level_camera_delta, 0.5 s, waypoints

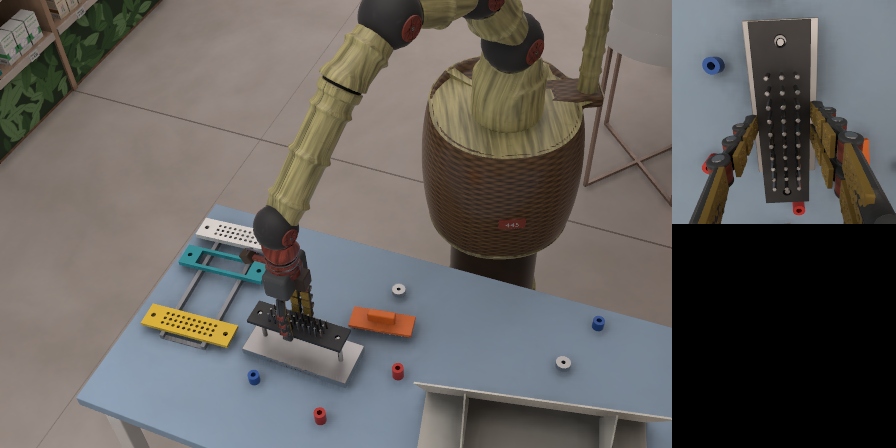R -192 1378 1046, 1 100 0, 41 -1 91, 55. Base. Camera 1489, -6 72 69, 100 8 0

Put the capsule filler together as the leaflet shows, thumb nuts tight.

R500543499500500500494 B500500500
